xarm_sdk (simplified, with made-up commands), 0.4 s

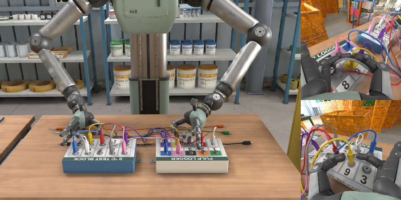R 530 -210 97, 87 43 -24, 44 -90 1, 24, tips 0 -22 129, 23 103 129, 0 20 130, -23 103 129. L 532 128 100, 66 -68 -32, -72 -69 -2, 2, tips 0 15 129, 23 -102 129, 0 -5 131, -23 -98 133. Base. Camera 1563 67 671, -92 -3 -38, -3 100 -2
right.set_servo_cartesian([529.9, -210.4, 97.0, 176.9, -76.3, 29.3])
right.set_gripper_position(160)
right.move_thumb(0.0, -21.6, 128.7)
right.move_index(23.0, 102.6, 129.2)
right.move_middle(0.0, 19.9, 130.1)
right.move_ring(-23.0, 102.5, 129.0)
left.set_servo_cartesian([532.3, 128.5, 100.4, -177.2, -71.4, -49.0])
left.set_gripper_position(16)
left.move_thumb(0.0, 14.8, 129.1)
left.move_index(23.0, -102.4, 129.2)
left.move_middle(0.0, -5.2, 131.3)
left.move_ring(-23.0, -98.4, 132.9)
base.move(0.0, 0.0, 0.0)

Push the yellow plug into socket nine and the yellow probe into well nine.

right.set_servo_cartesian([530.0, -210.5, 96.9, 176.9, -76.3, 29.3])
right.move_thumb(0.0, -21.3, 128.6)
right.move_index(23.0, 102.9, 129.0)
right.move_middle(0.0, 19.8, 130.2)
right.move_ring(-23.0, 102.7, 128.7)
left.set_servo_cartesian([531.9, 128.7, 100.0, -178.1, -71.7, -48.2])
left.set_gripper_position(0)
left.move_thumb(0.0, -10.2, 111.4)
left.move_index(23.0, -95.0, 135.5)
left.move_middle(0.0, 27.2, 99.2)
left.move_ring(-23.0, -93.9, 136.6)
